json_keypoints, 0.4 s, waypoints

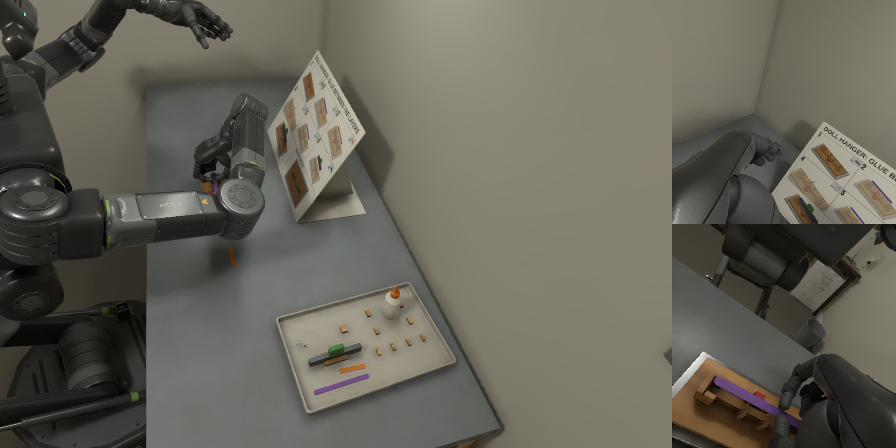R 426 39 43, 0 -1 -100, -93 36 0, 0, tips 19 35 107, 21 54 108, 7 45 63, -10 43 56, -22 42 51. L 542 229 330, 46 -65 -61, -78 -63 7, 96, tips 15 12 123, 21 -106 124, 4 -106 125, -13 -107 122, -28 -104 102. Base. Camera 151 -847 818, 44 55 -71, 84 -54 9
{"right": {"points": [426.4, 40.6, 163.1, 435.7, 35.8, 43.1, 417.1, 43.1, 43.0], "thumb": [18.6, 34.8, 106.6], "index": [20.9, 54.2, 108.0], "middle": [6.6, 44.7, 63.2], "ring": [-9.9, 43.1, 55.9], "little": [-21.8, 42.0, 50.7]}, "left": {"points": [485.9, 306.8, 402.3, 496.7, 193.0, 333.8, 586.6, 265.7, 325.3], "thumb": [15.0, 12.0, 123.1], "index": [21.1, -105.7, 124.2], "middle": [4.0, -106.2, 125.3], "ring": [-12.6, -106.9, 121.5], "little": [-28.2, -104.4, 102.2]}, "base": [0.0, 0.0, 0.000]}

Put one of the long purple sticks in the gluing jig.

{"right": {"points": [429.5, 42.3, 157.1, 438.5, 36.4, 37.1, 419.8, 43.6, 37.0], "thumb": [19.1, 42.8, 102.5], "index": [20.8, 46.7, 103.2], "middle": [6.6, 44.8, 63.2], "ring": [-10.0, 43.3, 55.7], "little": [-21.5, 42.0, 50.6]}, "left": {"points": [485.9, 306.6, 402.4, 496.8, 192.9, 333.8, 586.7, 265.7, 325.5]}, "base": [0.3, 0.7, 0.001]}
